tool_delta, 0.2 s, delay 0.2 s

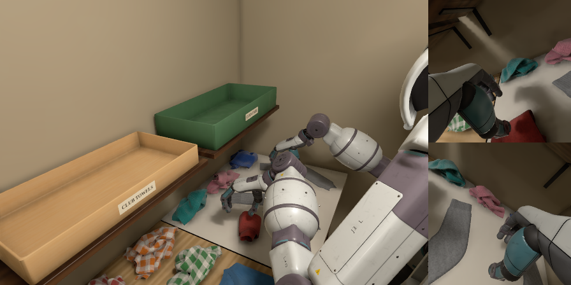R 284 631 1083, -3 100 1, -84 -3 54, 60, tips 21 18 153, 30 98 155, 5 98 154. L 64 636 814, -21 98 4, 96 21 -21, 59, tips 21 -18 153, 30 -98 155, 6 -98 155. Base. Camera 1518, -2 41 91, 100 5 0

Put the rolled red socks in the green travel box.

R500500500500500500499t500500500i500500500m500500500 L504531488506501505508t500503500i500496500m500496500
